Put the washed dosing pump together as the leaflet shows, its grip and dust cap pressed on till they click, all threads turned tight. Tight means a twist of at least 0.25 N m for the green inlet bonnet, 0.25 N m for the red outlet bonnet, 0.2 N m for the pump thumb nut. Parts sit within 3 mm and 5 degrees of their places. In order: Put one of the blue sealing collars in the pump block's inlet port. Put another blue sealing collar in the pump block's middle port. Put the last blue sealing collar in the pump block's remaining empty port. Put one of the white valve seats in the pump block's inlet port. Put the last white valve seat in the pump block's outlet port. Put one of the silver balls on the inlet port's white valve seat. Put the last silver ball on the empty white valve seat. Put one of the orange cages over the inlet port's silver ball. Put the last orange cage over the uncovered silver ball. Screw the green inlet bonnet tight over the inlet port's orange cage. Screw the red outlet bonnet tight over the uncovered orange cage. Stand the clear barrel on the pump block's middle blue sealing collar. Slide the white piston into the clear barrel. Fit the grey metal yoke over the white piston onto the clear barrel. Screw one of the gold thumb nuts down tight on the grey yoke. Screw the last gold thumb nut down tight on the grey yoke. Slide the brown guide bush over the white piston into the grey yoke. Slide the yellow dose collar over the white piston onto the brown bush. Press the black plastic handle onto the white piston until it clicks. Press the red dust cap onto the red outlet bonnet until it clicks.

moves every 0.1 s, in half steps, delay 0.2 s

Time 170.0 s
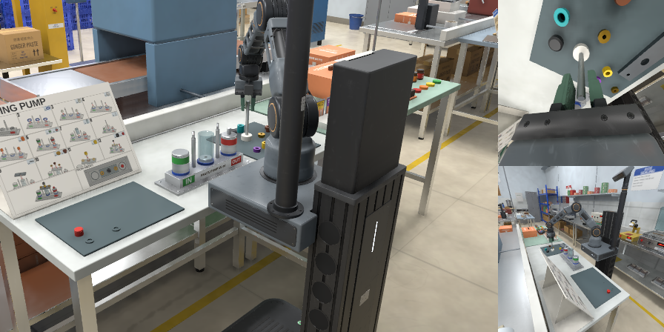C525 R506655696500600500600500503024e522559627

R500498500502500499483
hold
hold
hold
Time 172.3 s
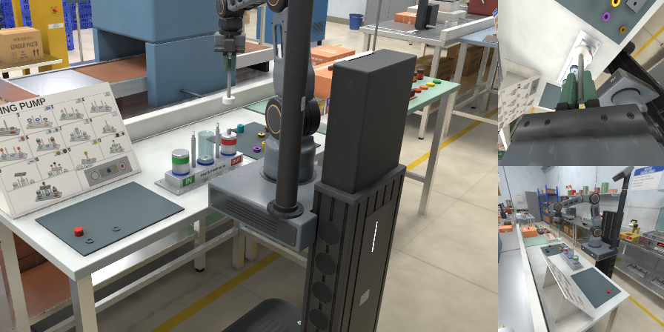C525 R486603652500600501600500496011e530538582

R450514396497492500500
R458536408497492500500
R471560436498494501500
R482574463498496501500
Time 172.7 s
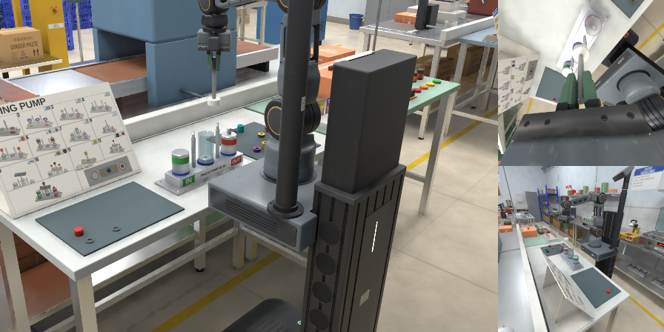C525 R477604632500600500600500501011e536537573

R492564484
R498542494
R502518499
hold
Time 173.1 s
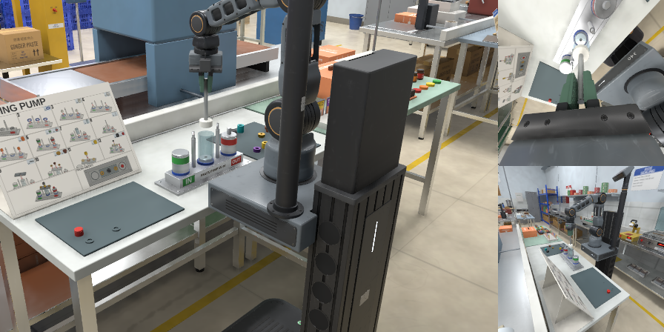C525 R473617625500600500600500503011e534537575

hold
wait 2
R500504500
R500508500
R500510500
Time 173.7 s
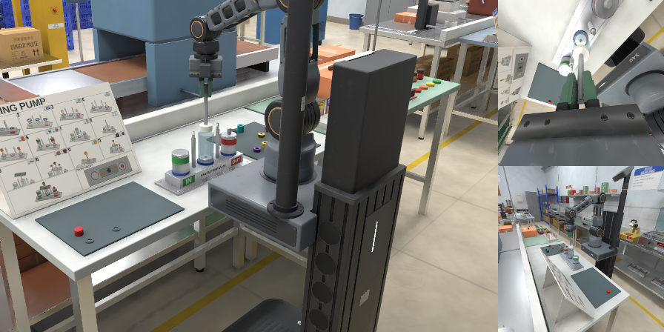C525 R474619625500600500600500503011e534537575

R500510500
R500514500
R500518500
R500530500
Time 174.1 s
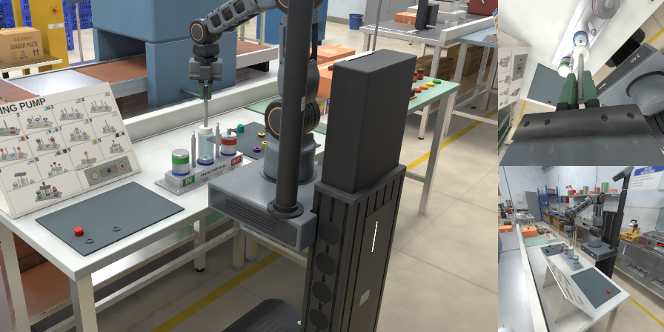C525 R474621625500600500600500503011e533537576

R500540500
R500546500
R500548500
R500548500
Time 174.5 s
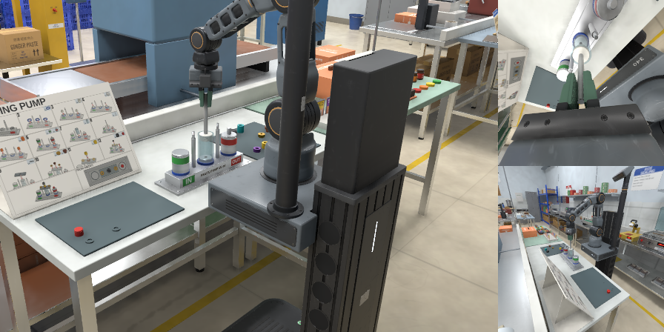C525 R473629625500600500600500503011e530538579

R500546500
R502536499
R501524502
R501512502
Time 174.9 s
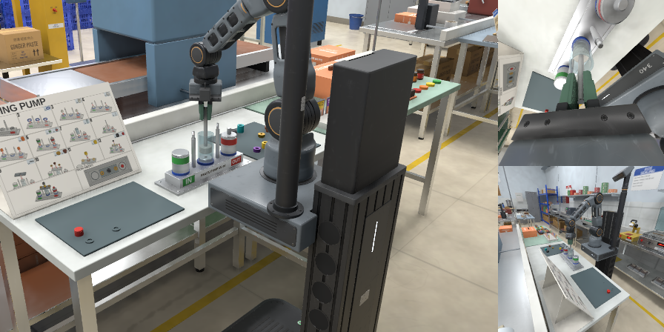C525 R473639625500600500600500503011e525538583

hold
hold
R500500500502498499510
R500500500502498499507
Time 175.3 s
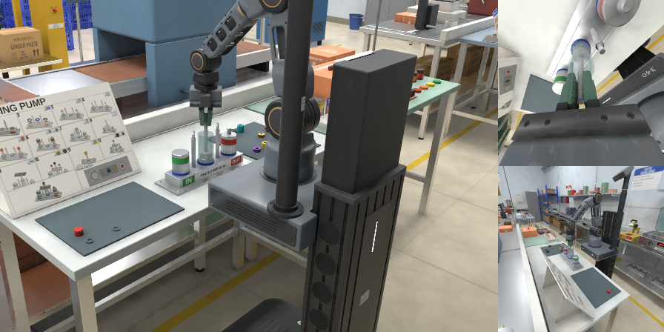C525 R474642626500600500600500503011e524538583

R500500500500500500500
hold
hold
hold
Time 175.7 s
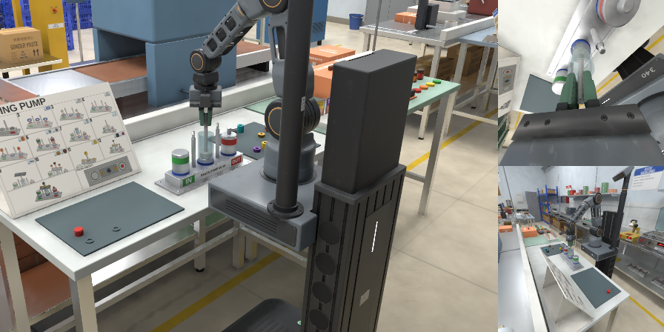C525 R474642625500600500600500504011e524538583

hold
hold
hold
hold
hold
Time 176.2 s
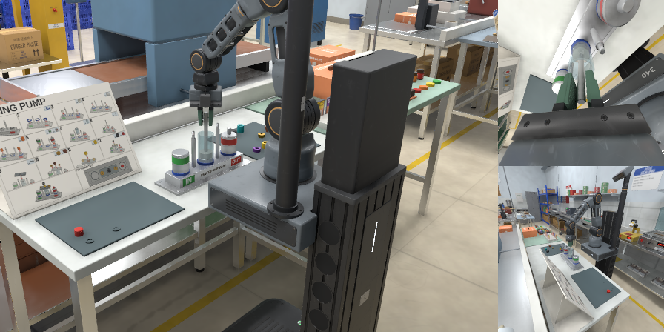C525 R473642625500600500600500504018e524538583

hold
R500482500
R500456500
R500424500
R501404502
R509412505500504500500
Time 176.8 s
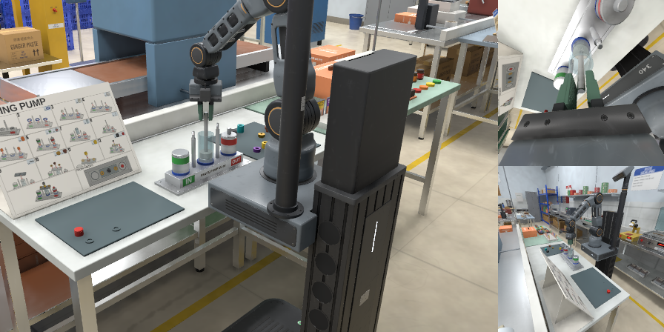C525 R474632625500600500600500504018e529538579

R521432516500508500540
R545462536500518500540
R570490554500528500540
R592512567499534498540
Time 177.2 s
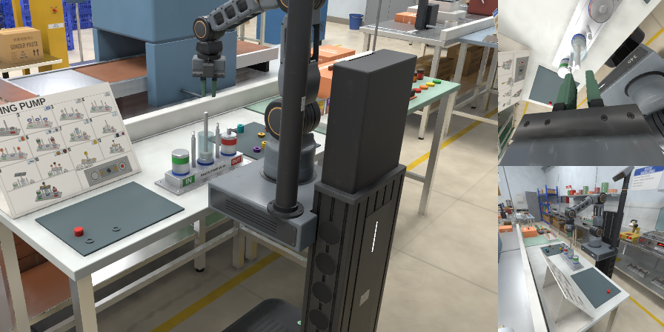C525 R479618629500600501600500497018e535537574

R601530575499538498540
R599556574502538499533
R598576572502536499500
R593588569502532499500
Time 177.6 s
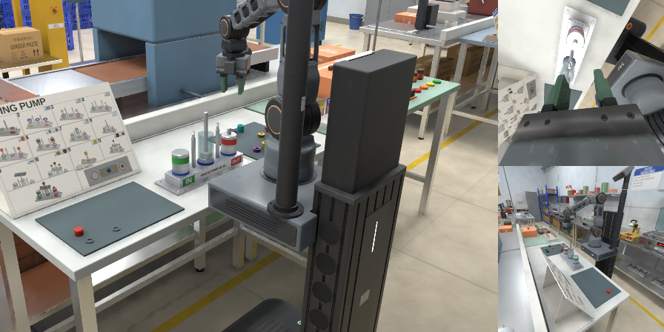C525 R502626646500600500594500467055e534537576

R589590567502530499500
R590592566502528499500
R590592566502526499500
R587592565502524499500
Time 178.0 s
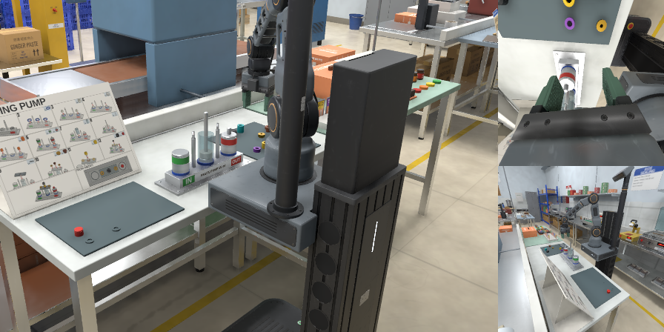C525 R518642659500600500586500449066e531540594

R586592564502520499500
R580596559502518499500
R565594547502514499500
R540572529502508499500
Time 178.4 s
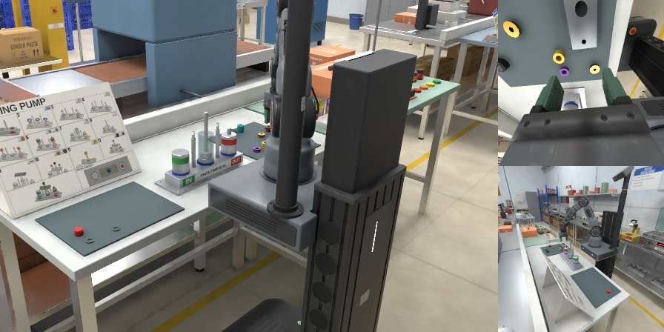C525 R538665674500600500576500435066e535549616

R519546513
R507522505
R501510502
hold
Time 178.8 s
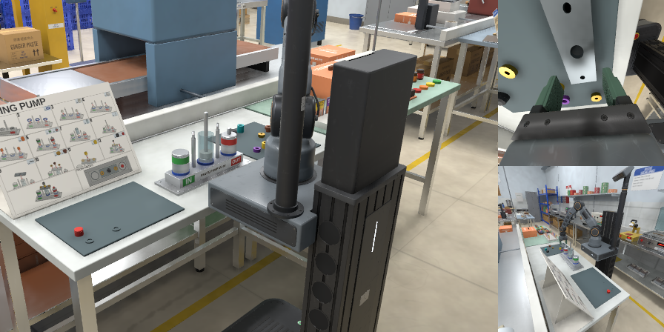C525 R542673677500600500575500434066e538556625

hold
hold
R499508498
R499516498
R500530500
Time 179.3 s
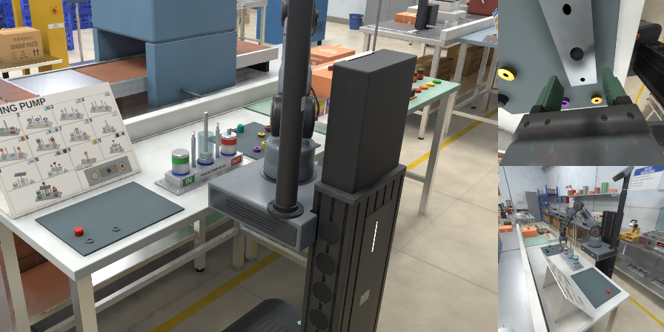C525 R542674677500600501575500434066e538557626

R500538500
R500532500
R500522500
hold
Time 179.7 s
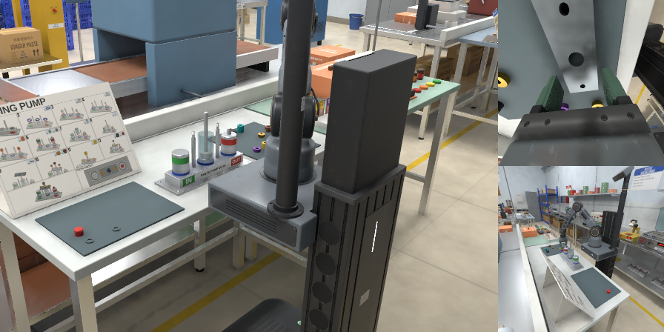C525 R542680677500600500575500434066e538560630

R500504500
hold
R500500500500500500476
hold
hold
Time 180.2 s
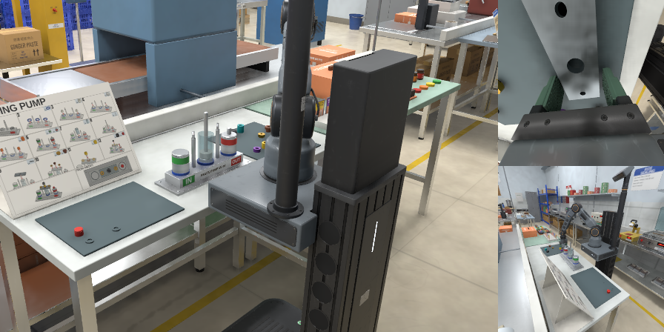C525 R542682677500600501575500434066e538561631

hold
hold
hold
hold
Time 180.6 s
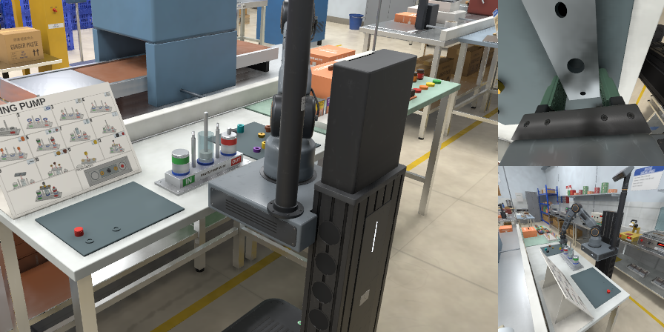C525 R542682677500600500575500434054e538561631

hold
R498482501
R497458500
R490428490500502500500
R476402481500504500500
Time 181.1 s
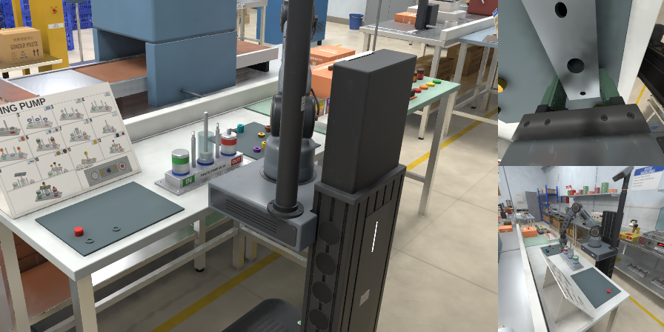C525 R542678677500600500575500434054e538559629

R454394466500506500500
R435398450500508500500
R423402441500508500500
R421406438498506501500
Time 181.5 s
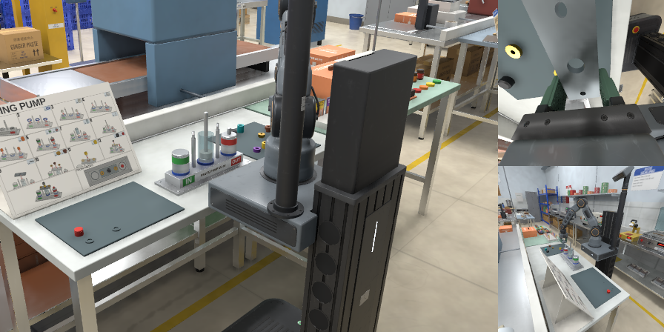C525 R533657670500600501572500430054e534546611

R419408440498504501500
R419410440
R419410437
R417410437
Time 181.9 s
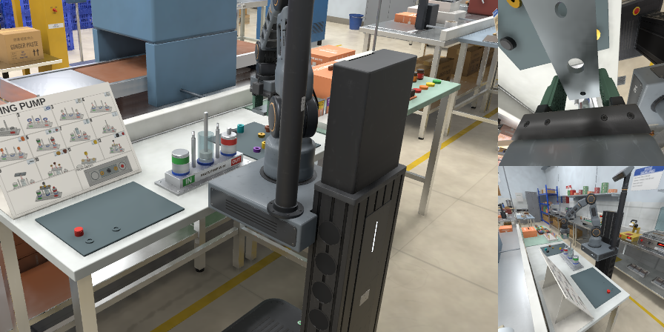C525 R516637657500600501570500428054e531539589

R415418435500498500500
R411428433500496500500
R405452428498494501500
R403480427498494501500
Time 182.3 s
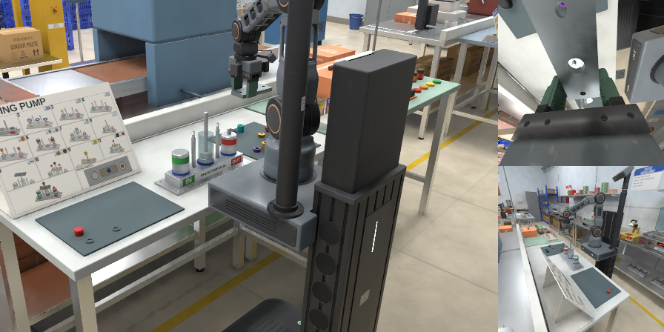C525 R498620642500600501571501429054e535537573

R401498426500494500500
R402512425500494500500
R417536437
R435554453498498501500
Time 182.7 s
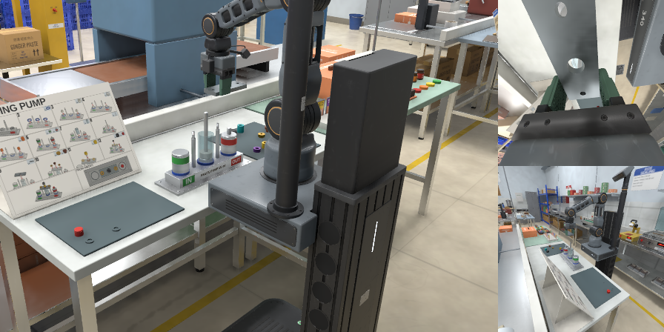C525 R477618626500600501574500432054e536537573

R461550472498498501500
R484538487
R495520497
hold
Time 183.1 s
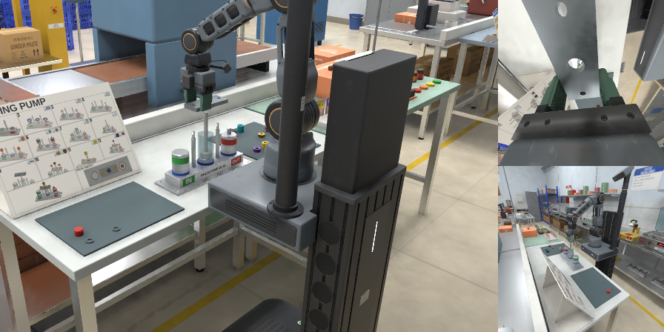C525 R468628619500600500575500433054e530537578

hold
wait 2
R500504500
R500510500
R501514502
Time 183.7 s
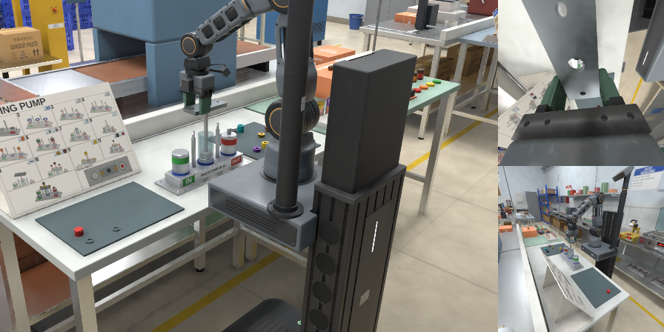C525 R468629619500600500575500433054e529538578

R501516502
R500526500502500499500
R500538500
R500544500
